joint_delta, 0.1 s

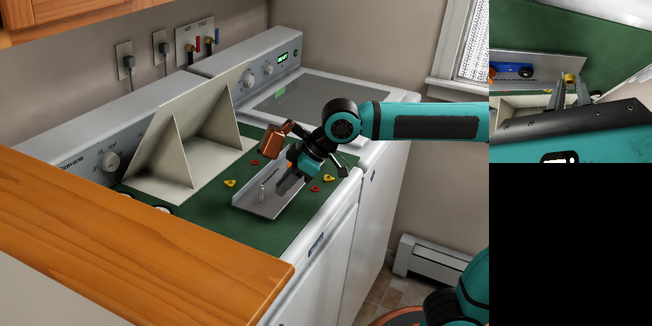R joints -26 -21 115 1 53 -1, 508 223 84, 48 25 -84, -45 89 1, 21. Camera 56 1133 743, 45 -73 -51, -84 -54 3

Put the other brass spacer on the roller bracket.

R514543449490507510479
